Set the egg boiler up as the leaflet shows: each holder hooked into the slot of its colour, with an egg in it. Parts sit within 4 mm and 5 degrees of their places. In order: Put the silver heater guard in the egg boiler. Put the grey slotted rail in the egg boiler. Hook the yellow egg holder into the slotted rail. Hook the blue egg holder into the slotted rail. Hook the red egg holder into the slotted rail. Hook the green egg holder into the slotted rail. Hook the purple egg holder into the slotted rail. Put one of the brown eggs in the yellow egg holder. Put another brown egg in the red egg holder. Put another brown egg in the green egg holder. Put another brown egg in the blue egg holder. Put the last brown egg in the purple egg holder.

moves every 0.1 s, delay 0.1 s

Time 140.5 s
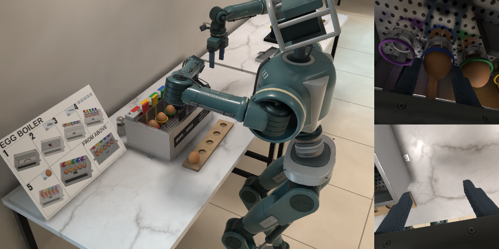C536 R531700640502600501552499586080e599645669 L487724599467592521450502413047e490659515

L502474477499500498533e497481479
L497480464498500497500
R499501497500499500496 L493485454497500496500
R494503479501491502500 L490489446496500494500
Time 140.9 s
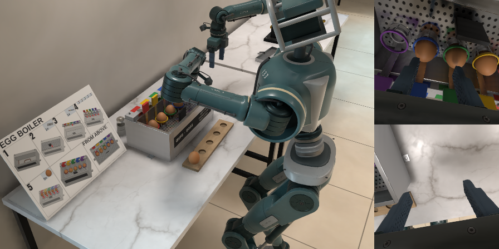C536 R531700640502600501552499586080e599645669 L487714587470593519450502413062e488653501

R489506459502482504496 L489491443496500494500
R486508446502477506500 L489492441496500494500
R484509440502475506496e463487485 L489492441496500494500e506499444
R484509438501474507500e459486480 L489492441496500494500e511499445
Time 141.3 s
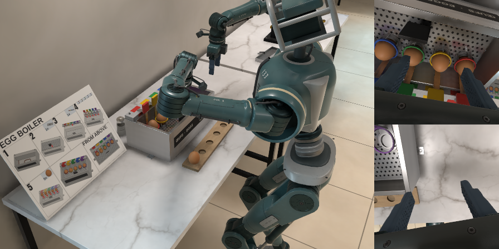C536 R527703625496600503532498595073e590643667 L483710566476596515450501414080e488653484

R484508437500473507496e458489478 L488493440496500494500e514502446
R484508437499473507500 L488492441496500494500e516505450
R484509437499474507496 L489492441496500494500e519506454
R484509437498474507500 L489492441496500494500e522506456
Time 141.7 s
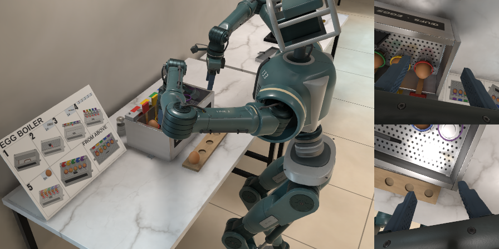C536 R518707596485599500489498599061e567637654 L478706537486598510450501414080e495654455

R484509436497474507496 L489492441496500494500
R483508436497473507500 L489492442496500495500
R483509436496474506500 L489492443496500495500
R485513437496475506500 L490493447497500495500
